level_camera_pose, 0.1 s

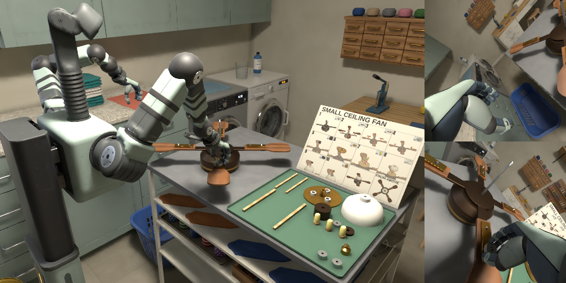R 18 593 1097, 0 100 0, 68 0 74, 19, tips 14 23 104, 18 54 106, 3 55 106, -10 48 102. L -361 430 1393, 0 100 0, -60 0 -80, 48, tips 13 -9 104, 17 -70 106, 4 -70 105, -10 -71 103. Base. Camera 712, -1 42 91, 100 1 0
R505648524500600500568500574019t500500500i500500500m500500500r500500500 L410608598500600500440500420048t500500500i500500500m500500500r500500500 B500500500

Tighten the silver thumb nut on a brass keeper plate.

R505648524500600500593500537004t500506498i499493498m500494498 L410607598500600500440500420048i501500499m500499501
